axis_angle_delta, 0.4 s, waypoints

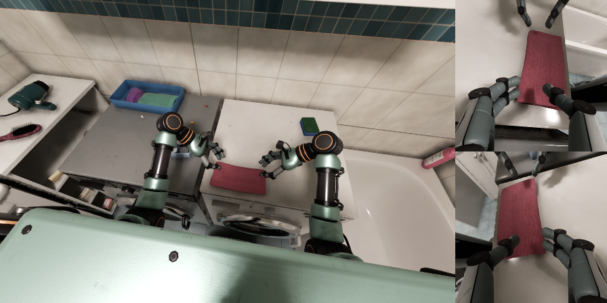R 434 -85 904, -8 68 -73, 98 -8 -18, 35, tips 0 -27 146, 12 25 146, -12 26 147. L 440 94 904, -9 -69 -72, -99 -4 16, 36, tips 0 27 146, 12 -25 147, -12 -25 147. Base. Head 9 57. Camera 123 10 1486, 53 8 -84, 15 -99 0

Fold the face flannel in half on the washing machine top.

right position: -2.5 0.7 3.1; rotation: -0.13 -0.99 0.09 13.9; gripper: 4.0; thumb: 0.0 -0.2 0.0; index: 0.0 0.4 0.0; middle: 0.0 0.2 0.0
left position: -2.5 -0.4 3.0; rotation: 0.10 -0.99 -0.12 13.5; gripper: 4.1; thumb: 0.0 0.2 0.0; index: 0.0 -0.2 0.0; middle: 0.0 -0.2 0.0
base: 0.0 0.0 0.0
head: -0.1 0.0
